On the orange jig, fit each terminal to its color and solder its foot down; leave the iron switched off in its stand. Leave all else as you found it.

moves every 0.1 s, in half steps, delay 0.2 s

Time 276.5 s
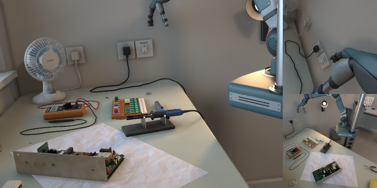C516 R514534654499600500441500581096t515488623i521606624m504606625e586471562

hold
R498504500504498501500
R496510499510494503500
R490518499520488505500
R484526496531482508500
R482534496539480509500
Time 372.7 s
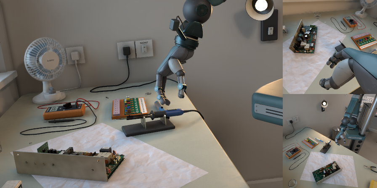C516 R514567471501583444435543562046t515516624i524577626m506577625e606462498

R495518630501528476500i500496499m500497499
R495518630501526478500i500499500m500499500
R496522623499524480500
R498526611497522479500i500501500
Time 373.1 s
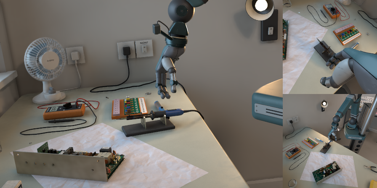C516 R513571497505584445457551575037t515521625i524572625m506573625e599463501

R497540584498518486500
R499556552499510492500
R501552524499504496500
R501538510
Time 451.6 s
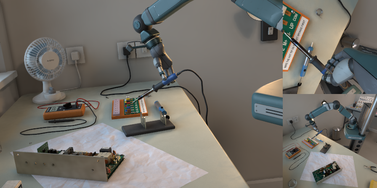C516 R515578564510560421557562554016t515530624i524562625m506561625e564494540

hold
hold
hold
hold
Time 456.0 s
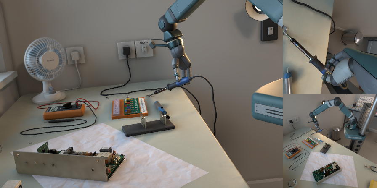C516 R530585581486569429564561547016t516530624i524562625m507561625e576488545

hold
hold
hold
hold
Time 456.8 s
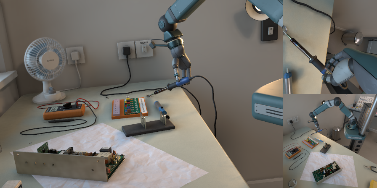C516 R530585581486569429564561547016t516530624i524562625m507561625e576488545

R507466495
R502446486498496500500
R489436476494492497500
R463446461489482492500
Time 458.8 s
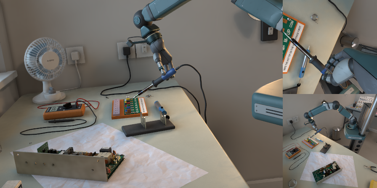C516 R515575569508560421558562553016t516530624i524562625m507561625e564496542

R500510500
R502506498
R502504498
hold
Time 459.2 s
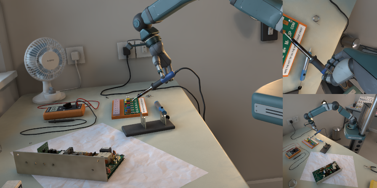C516 R514577569508561421558562553016t516530624i524562625m507561625e564497543

hold
hold
hold
hold
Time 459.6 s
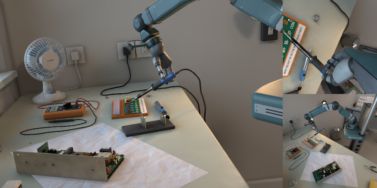C516 R514578569507561421558562553016t516530624i524562625m507561625e564497543

hold
hold
hold
hold
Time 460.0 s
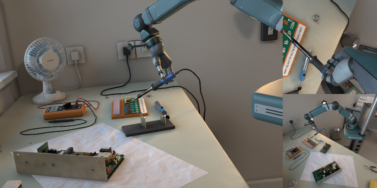C516 R514578569507561421558562553016t516530624i524562625m507561625e564497543

hold
hold
hold
hold
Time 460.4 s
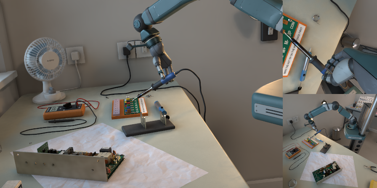C516 R514578569507561421558562553016t516530624i524562625m507561625e564497543

hold
hold
hold
hold
hold
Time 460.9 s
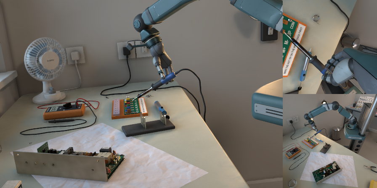C516 R514578569507561421558562553016t516530624i524562625m507561625e564497543

hold
hold
hold
hold
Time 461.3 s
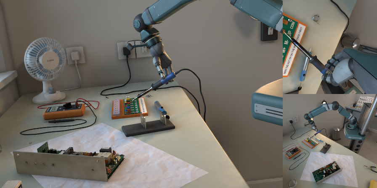C516 R514578569507561421558562553016t516530624i524562625m507561625e564497543

hold
hold
hold
hold
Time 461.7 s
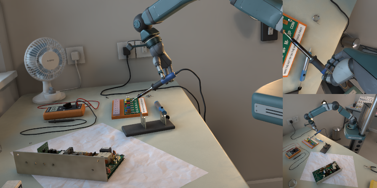C516 R514578569507561421558562553016t516530624i524562625m507561625e564497543

hold
hold
hold
hold
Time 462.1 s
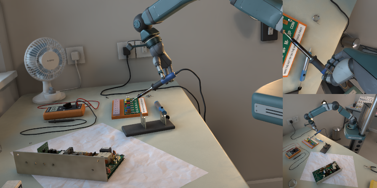C516 R514578569507561421558562553016t516530624i524562625m507561625e564497543

R504484499
R510470499
R522460503502504500500
R533458510504510503500
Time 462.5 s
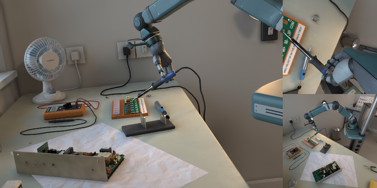C516 R515576569507561421558562553016t516530624i524562625m507561625e564496542

R551478527509518505500
R563504543513524508500
R559518544511524508500
R542524534509518505500t502526491m498483491
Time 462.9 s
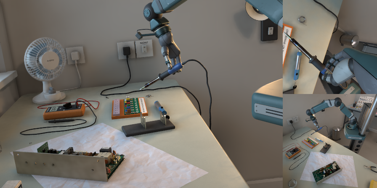C516 R524570573497565424561562550016t516530624i524562625m507561625e572488541

R516530518506510503500
R497530508
R494520501t502527490m501485492
R496506499502500500500
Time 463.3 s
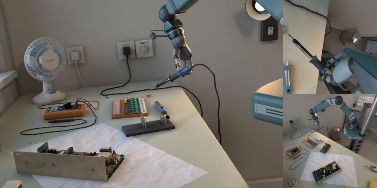C516 R531576580486568428564561546016t516530625i524562625m504560624e578485543

hold
hold
R500498500
hold
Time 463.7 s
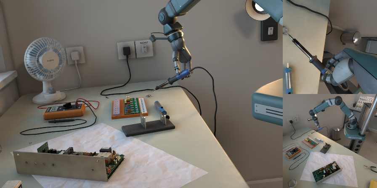C516 R530578581486569429564561546016t516530625i524562625m506560624e578486544

hold
hold
R500502500
R498512500505500505500
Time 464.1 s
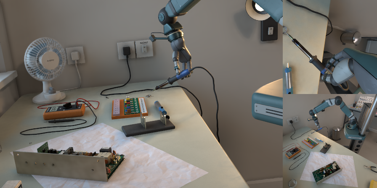C516 R530578581486569429564561546016t516530625i524562625m506560624e578486544

R496522499509500509500
R496524497507500507500
R498522498t500527490
R498516500
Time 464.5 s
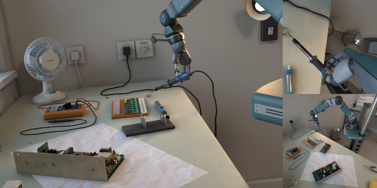C516 R530580581484571431562561548016t516530625i524562625m506560624e578485543

R500510500
R500506500
R500504500
hold
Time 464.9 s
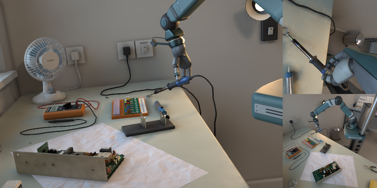C516 R530584580483571432562561549016t516530625i524562625m506560624e577485543

hold
hold
hold
hold
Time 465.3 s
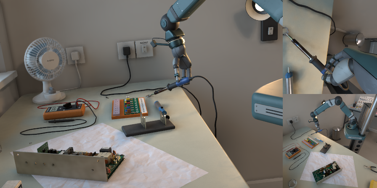C516 R530585581483571432562561549016t516530625i524562625m506560624e577486543

hold
hold
hold
hold
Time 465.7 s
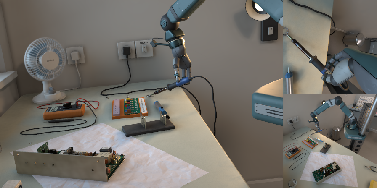C516 R530585581483571432562561549016t516530625i524562625m506560624e577486543

hold
hold
hold
hold
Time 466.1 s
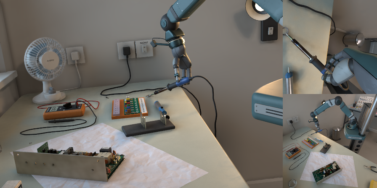C516 R530585581483571432562561549016t516530625i524562625m506560624e577486543

hold
hold
hold
hold
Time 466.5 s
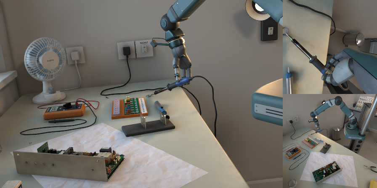C516 R530585581483571432562561549016t516530625i524562625m506560624e577486543

hold
R500498498
R504486497
R505468495t499527490i498489497m500486493
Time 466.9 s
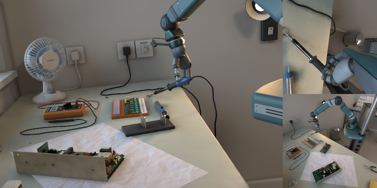C516 R530585580483571432562561549016t516530625i524562625m506560624e577486543

R501448490498496500500
R490436485494492497500
R462442479491484493500
R439462476485478490500
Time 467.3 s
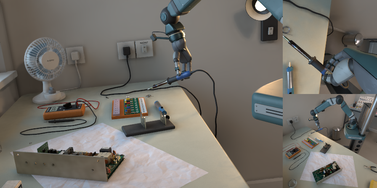C516 R530576579485571431561562550016t514530624i524561625m507561624e579483541

R436484480485478490500
R449498487489484492500t503527490
R470512498493490495500
R485524504
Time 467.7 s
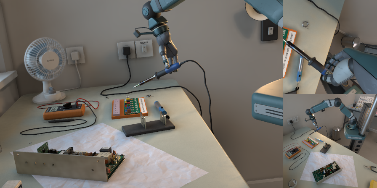C516 R518569573500565424557562553016t513530624i524561625m507561624e571489541

R497518506
hold
hold
hold
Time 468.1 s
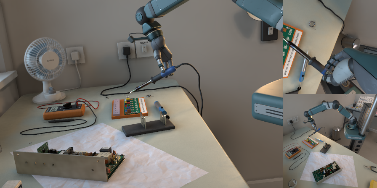C516 R515573573503563422557563553016t514530624i524561625m507561624e566495543

R500500500
hold
Rt504527490m498484492
hold
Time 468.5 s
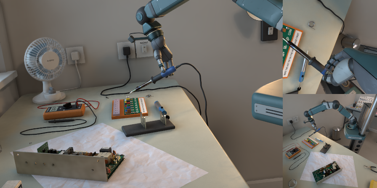C516 R515573573503563422557563553016t514530624i524561625m507561624e566495543

hold
R498510512495502493500
R495520524491504489500
R495522522493502491500
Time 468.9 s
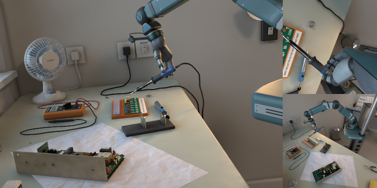C516 R515573574503563422557563553016t515530625i524561625m507561624e566495543

R499516510
R502510502500500500500
R502510502
R502506500
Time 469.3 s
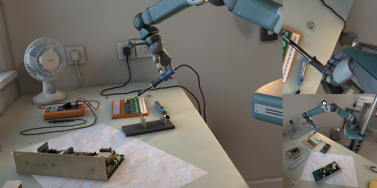C516 R514577577505559419561562549016t515530625i524561625m507561624e563503548

R500504498
hold
R500500500
hold
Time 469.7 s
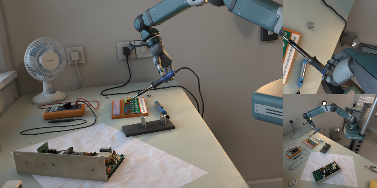C516 R515578577505559419561562549016t515530625i524561625m507561624e563503548

hold
hold
Rt505527490m498484493
hold
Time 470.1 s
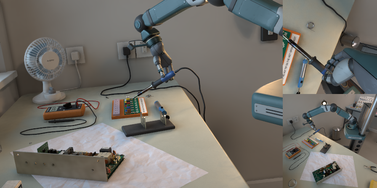C516 R515578577505559419561562549016t515530625i524561625m507561624e563503548

R502490498
R502482498
R502486498
hold
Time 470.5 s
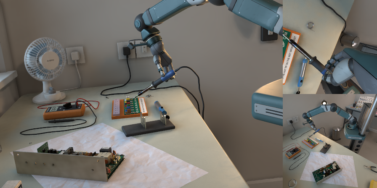C516 R515577577505559419561562549016t515530625i524561625m505561625e563503548

hold
hold
hold
hold
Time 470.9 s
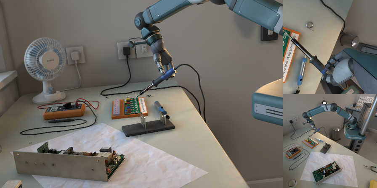C516 R515576577505559419561562549016t516530625i524562625m504560625e563502548

hold
hold
R493502489503498504500
R486504480507496507500t502528490i498489496m501486493
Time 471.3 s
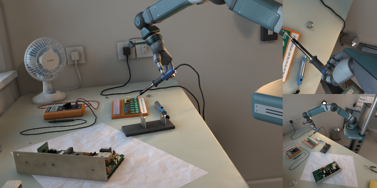C516 R515576577505559419561562549016t516530625i524562625m504560625e563502548

R490504483505496505500
R497508496502498502500
R500506502
R502504500
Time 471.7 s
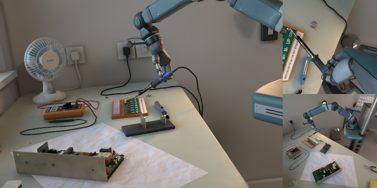C516 R513577574504562422558563552016t517530625i523562625m506560625e564499545

hold
Rt499527490i498487496
R500500500
hold
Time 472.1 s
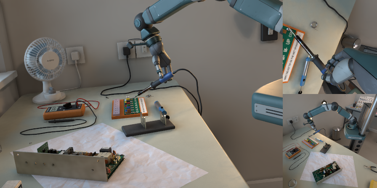C516 R513578574504562422558563553016t517530625i523562625m506560625e564499545

hold
hold
hold
hold
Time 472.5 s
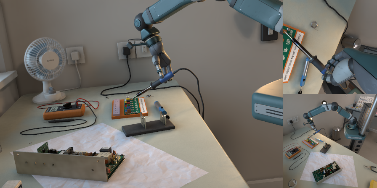C516 R513578574504562422558563553016t516530625i523562625m506561625e564499545

hold
hold
hold
hold
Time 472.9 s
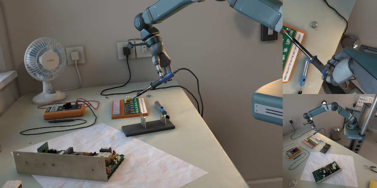C516 R513578574504562421558563553016t516530625i523562625m506561625e564499545

hold
hold
hold
hold
